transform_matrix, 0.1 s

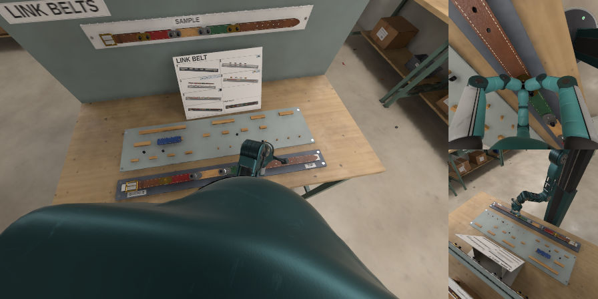R 412 -22 34, 0 0 -100, -85 52 0, 8, tips 0 -12 136, 10 6 135, -11 6 136. Base. Head 19 62. Camera 90 21 743, 44 15 -89, 33 -95 0
matrix: -0.524 -0.852 -0.002 0.412 -0.852 0.524 0.000 -0.022 0.001 0.001 -1.000 0.034; gripper: 0.008; thumb: 0.000 -0.012 0.136; index: 0.010 0.006 0.135; middle: -0.011 0.006 0.136
base: 0.000 0.000 0.000
head: 0.332 1.089

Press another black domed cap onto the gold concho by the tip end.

matrix: -0.524 -0.852 0.000 0.412 -0.852 0.524 0.000 -0.022 0.000 0.000 -1.000 0.027; gripper: 0.000; thumb: 0.000 -0.009 0.134; index: 0.004 0.003 0.131; middle: -0.005 0.002 0.131
head: 0.329 1.089
